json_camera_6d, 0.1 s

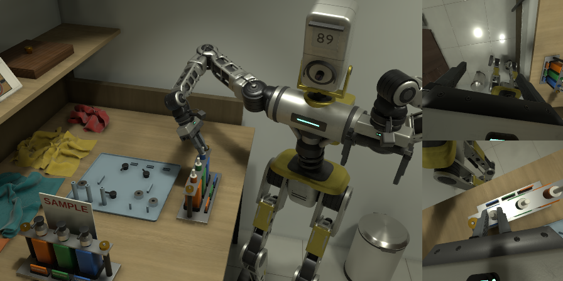R -31 32 1414, 46 83 32, -37 50 -78, 20. L 371 66 892, -4 83 55, -84 -33 44, 110. Base. Camera 977, 4 -83 -55
{"right": {"position": [-0.031, 0.032, 1.414], "rotation": [0.809, -0.244, -0.535, -0.367, 0.502, -0.783], "gripper": 0.020}, "left": {"position": [0.371, 0.066, 0.892], "rotation": [-0.544, 0.446, -0.711, -0.839, -0.325, 0.437], "gripper": 0.110}, "base": [0.000, 0.000, 0.000]}

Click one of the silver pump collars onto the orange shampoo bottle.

{"right": {"position": [-0.031, 0.029, 1.412], "rotation": [0.809, -0.243, -0.535, -0.367, 0.502, -0.783], "gripper": 0.020}, "left": {"position": [0.371, 0.066, 0.892], "rotation": [-0.543, 0.446, -0.711, -0.839, -0.325, 0.437], "gripper": 0.110}, "base": [0.000, 0.000, 0.000]}
